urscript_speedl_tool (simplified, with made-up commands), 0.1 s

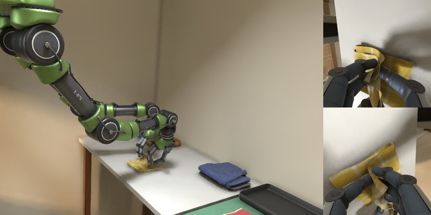R -18 538 1315, -54 84 2, -81 -51 -29, 0, tips 0 -11 143, 12 -1 145, -12 1 146. L -64 537 1389, -37 86 -36, 72 51 48, 0, tips 0 5 143, 12 -8 143, -12 -4 146. Base. Camera 1376, 1 20 98, 100 -6 0

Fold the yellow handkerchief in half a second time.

right: speedl(in_tool([0.007, -0.005, -0.005, -0.05, 0.02, 0.02]), a=5)
right: rq_move(255)
right: set_thumb([0.000, 0.000, 0.000])
right: set_index([0.000, 0.000, 0.000])
right: set_middle([0.000, 0.000, 0.000])
left: speedl(in_tool([0.004, -0.001, -0.005, 0.07, -0.06, -0.04]), a=5)
left: rq_move(255)
left: set_thumb([0.000, -0.010, -0.009])
left: set_index([0.000, 0.009, 0.000])
left: set_middle([0.000, 0.010, -0.010])
set_base([0.000, 0.000, 0.00])
